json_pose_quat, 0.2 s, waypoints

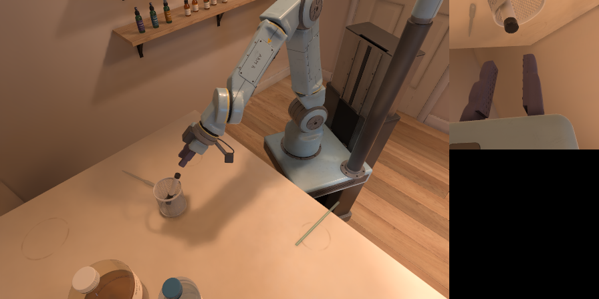R 552 182 183, 70 7 -71, 13 97 21, 31. Base. Camera 556 674 718, -16 -67 -72, -95 30 -6
{"arm": {"position": [0.552, 0.182, 0.183], "rotation": [0.372, 0.100, 0.920, 0.076], "gripper": 0.031}, "base": [0.000, 0.000, 0.000]}

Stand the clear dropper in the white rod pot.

{"arm": {"position": [0.552, 0.177, 0.187], "rotation": [0.352, 0.248, 0.895, 0.116]}}
